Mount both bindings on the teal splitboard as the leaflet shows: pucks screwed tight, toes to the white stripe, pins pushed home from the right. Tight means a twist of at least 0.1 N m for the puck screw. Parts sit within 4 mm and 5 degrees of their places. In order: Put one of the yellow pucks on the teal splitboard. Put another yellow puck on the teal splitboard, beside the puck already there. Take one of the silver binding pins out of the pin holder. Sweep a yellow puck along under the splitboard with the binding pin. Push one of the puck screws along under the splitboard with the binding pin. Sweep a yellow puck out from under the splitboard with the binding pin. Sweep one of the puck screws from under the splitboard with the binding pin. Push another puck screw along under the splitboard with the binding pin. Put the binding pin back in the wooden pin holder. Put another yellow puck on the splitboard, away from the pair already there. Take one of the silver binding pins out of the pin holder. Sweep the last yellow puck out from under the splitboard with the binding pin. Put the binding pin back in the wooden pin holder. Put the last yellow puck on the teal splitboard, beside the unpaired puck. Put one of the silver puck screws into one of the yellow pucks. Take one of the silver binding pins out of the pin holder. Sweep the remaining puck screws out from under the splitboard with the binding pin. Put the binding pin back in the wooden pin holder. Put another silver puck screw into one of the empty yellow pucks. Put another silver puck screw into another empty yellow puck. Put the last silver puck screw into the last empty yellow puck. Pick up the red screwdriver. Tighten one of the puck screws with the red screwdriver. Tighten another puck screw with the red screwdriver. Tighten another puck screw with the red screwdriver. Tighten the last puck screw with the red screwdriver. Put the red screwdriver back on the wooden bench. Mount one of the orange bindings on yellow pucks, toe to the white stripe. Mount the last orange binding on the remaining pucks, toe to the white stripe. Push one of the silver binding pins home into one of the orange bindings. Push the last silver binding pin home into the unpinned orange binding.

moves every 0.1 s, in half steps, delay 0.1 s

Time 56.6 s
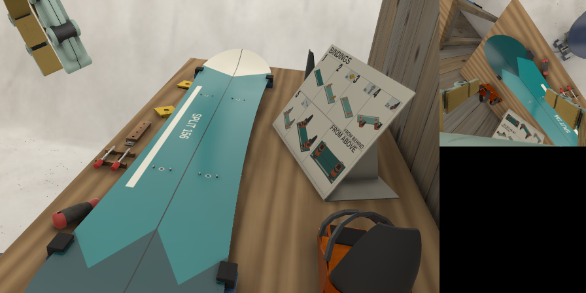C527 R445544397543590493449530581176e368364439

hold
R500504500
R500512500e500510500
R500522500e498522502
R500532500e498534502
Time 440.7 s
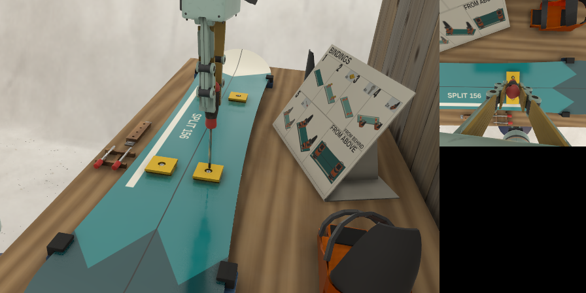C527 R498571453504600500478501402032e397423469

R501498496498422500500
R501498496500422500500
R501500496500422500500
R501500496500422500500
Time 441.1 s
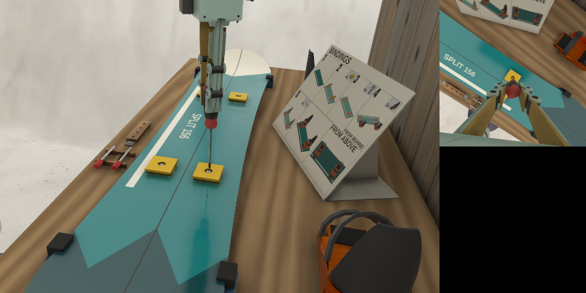C527 R498571453503600501535500406032e397423468

R503500496500422500500
R505500497500420500500
R504500499500420500500
R504500499498418500500
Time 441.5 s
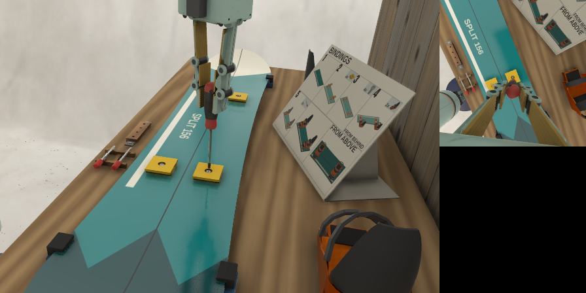C527 R499571452502600503581500442032e399424467

R504500499498420500500
R502508500500444500500
R500516500
R498516500500518498500
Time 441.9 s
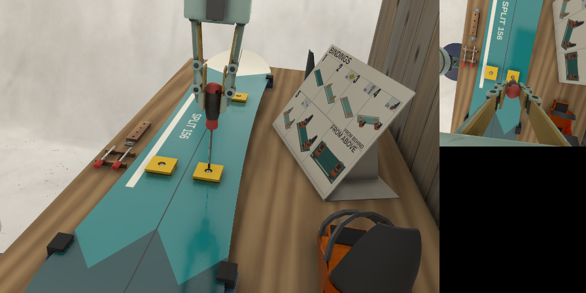C527 R499572452500600503600500492032e401425467

R498508500500556498500
R496502501500576500500
R498502502500582500500
R497502504500582500500
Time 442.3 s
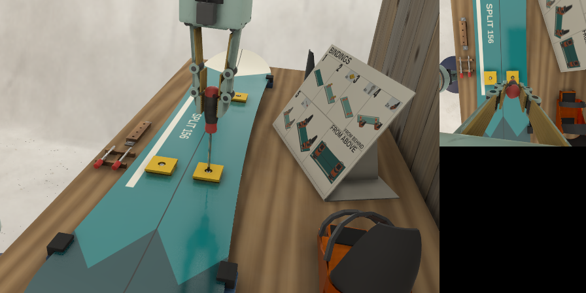C527 R499574452502600503592500461032e400425467

R497502504502580500500
R497502504502580500500
R497502504502580500500
R497502504502578500500
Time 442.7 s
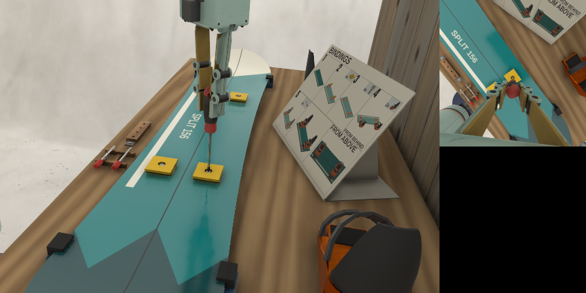C527 R498574452503600502553500415032e399424468

R499502504502578500500
R499502504502578500500
R501502504502578500500
R501502504502578500500
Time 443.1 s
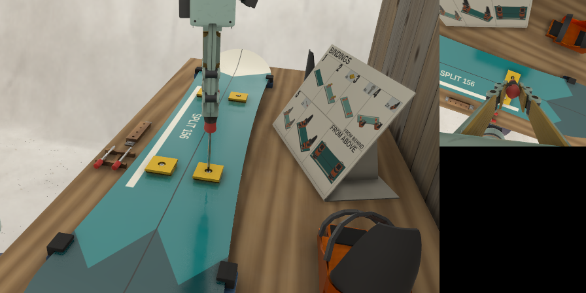C527 R498574453504600500498500400032e398424469

R501502504502578498500
R501502504502578498500
R501502504502578498500
R503502505502578500500
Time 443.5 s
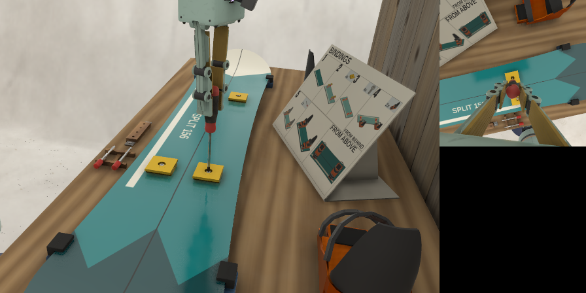C527 R498574454503600498443500418032e398424470

R503502505502578498500
R504502501502578498500
R504502501502578498500
R506502501502580498500
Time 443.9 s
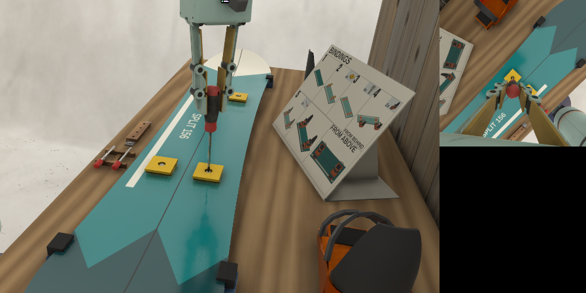C527 R499574455502600496407500463032e400424471

R506502501502580498500
R504502499502580498500
R504502499502582498500
R504502499501584496500
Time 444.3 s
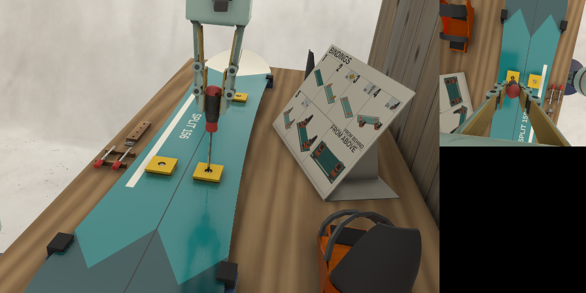C527 R500574455499600496402500522032e402426471

R505502497500584498500
R505502497500584498500
R503502494500584498500
R501502496500568498500
